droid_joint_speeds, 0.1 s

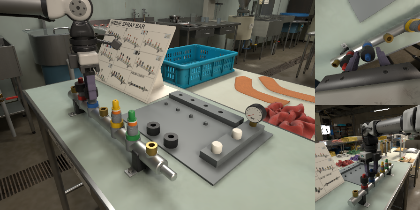R joints -91 97 90 127 84 86 -11, 580 172 110, -1 -1 -100, -43 -90 1, 49. Torso joints 681. Base. Camera 262 -335 351, 70 56 -45, 63 -78 1

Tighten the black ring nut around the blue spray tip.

[0.01, 0.12, 0.06, 0.00, -0.05, -0.12, -2.22, 0.56, 0.000, 0.000, 0.000, 0.00]
